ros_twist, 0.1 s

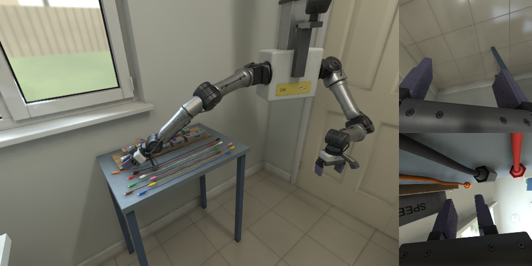R 286 -944 845, 0 -85 -52, 100 0 0, 30. L 448 8 766, 0 0 -100, 0 -100 0, 94. Base. Camera 1133 -692 1371, -90 12 -43, 15 99 -5

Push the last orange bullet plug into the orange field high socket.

right_twist: {linear: {x: 0.000, y: 0.000, z: 0.000}, angular: {x: 0.00, y: 0.00, z: 0.00}}
right_gripper: {position: 0.030}
left_twist: {linear: {x: 0.000, y: 0.000, z: 0.000}, angular: {x: 0.00, y: 0.00, z: 0.00}}
left_gripper: {position: 0.094}
cmd_vel: {linear: {x: 0.000, y: 0.000}, angular: {z: 0.00}}
